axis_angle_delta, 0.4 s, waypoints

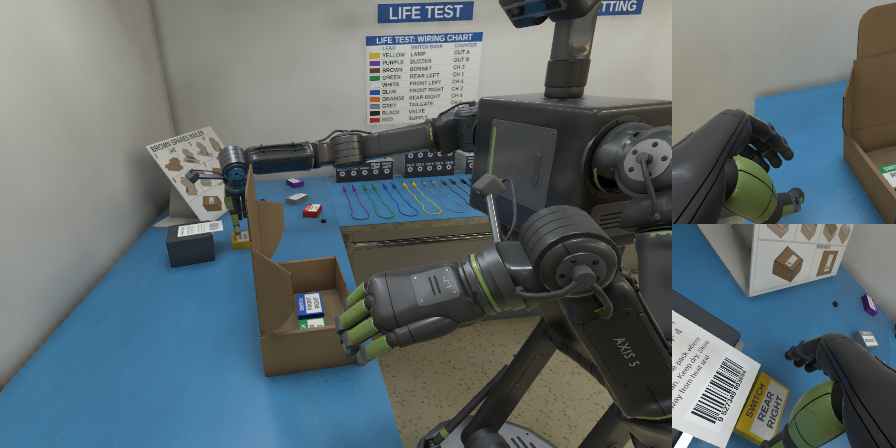R 613 -475 965, 0 0 -100, 0 -100 0, 96, tips 15 -12 123, 21 106 124, 3 107 126, -13 107 122, -28 104 102. L 472 230 1077, 22 -50 -84, -97 1 -26, 30, tips 15 -24 124, 21 -70 126, 4 -69 125, -13 -69 121, -27 -72 109. Base. Camera 604 586 1365, -24 -90 -38, -96 27 -4

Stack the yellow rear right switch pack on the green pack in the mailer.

right position: 0.0 0.1 -1.4; gripper: 7.9; thumb: 0.0 1.5 0.1; index: 0.0 -1.5 0.1; middle: 0.1 -1.1 -0.1; ring: 0.0 -1.1 0.0; little: 0.1 -0.8 0.5
left position: 0.0 0.0 0.0; gripper: 3.0; thumb: 0.0 0.0 0.0; index: 0.0 0.1 0.0; middle: 0.0 0.1 0.0; ring: 0.0 0.0 0.0; little: 0.0 0.0 0.0
base: 0.0 0.0 0.0
